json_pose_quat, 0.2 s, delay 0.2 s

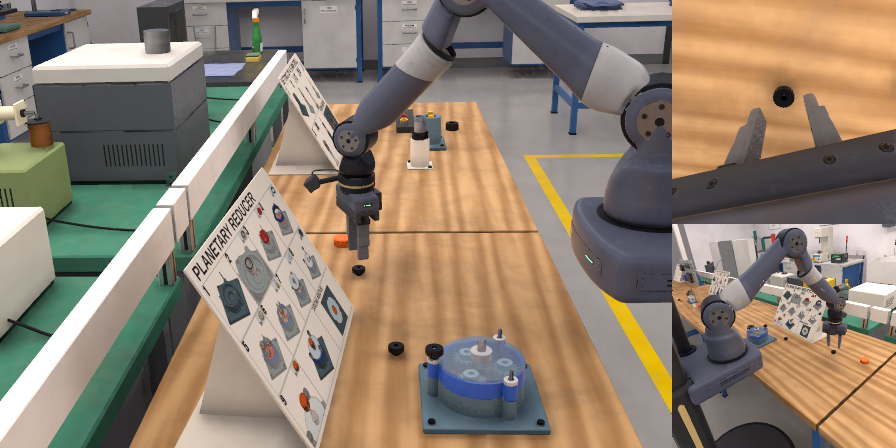R 545 -169 55, 0 1 -100, 36 -93 -1, 42. Base. Camera 526 1256 655, 4 -93 -36, -100 -3 -3
{"arm": {"position": [0.545, -0.169, 0.055], "rotation": [0.003, -0.983, -0.183, 0.000], "gripper": 0.042}, "base": [0.000, 0.000, 0.000]}

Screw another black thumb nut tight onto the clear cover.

{"arm": {"position": [0.544, -0.168, 0.039]}}
